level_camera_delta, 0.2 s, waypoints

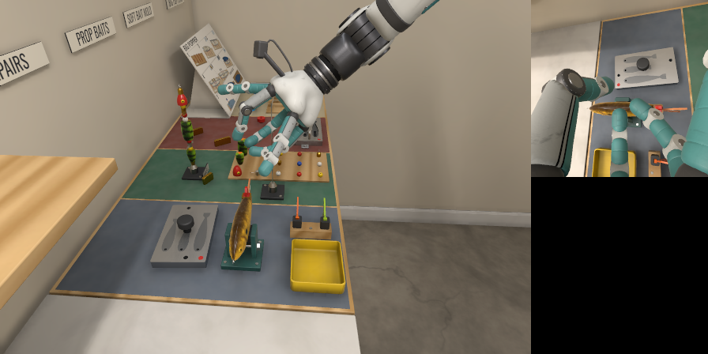R -38 278 522, -76 64 -14, 55 74 39, 26, tips 0 -23 147, 112 -37 129, 12 16 147, -12 16 147, -113 -37 129. Base. Camera 529, -1 56 83, 100 3 0

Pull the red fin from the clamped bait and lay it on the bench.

R497515510495508489479t500508496i499500501m495493495r505493495l502500502 B500500500
